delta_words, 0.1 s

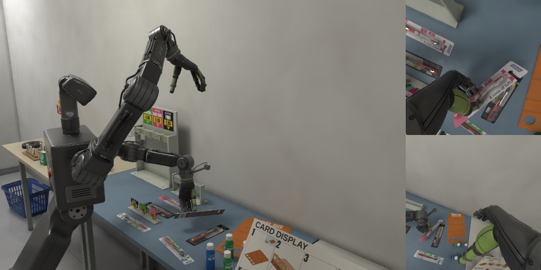R -65 212 1481, 0 100 0, 89 0 45, 96, tips 15 -12 123, 21 106 124, 4 106 125, -13 107 122, -28 104 102. L -46 786 1621, 21 65 -73, 15 -76 -63, 17, tips 15 -30 125, 21 -63 126, 4 -61 125, -12 -58 122, -27 -58 109. Base. Camera 863, 0 26 97, 100 1 0

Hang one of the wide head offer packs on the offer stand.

R left 1 away 1 L left 4 up 7 away 7 tipnear 14 cw 1 tipright 10 close 15t499496499i500503499m500501499r499502499l500499500 B500500500
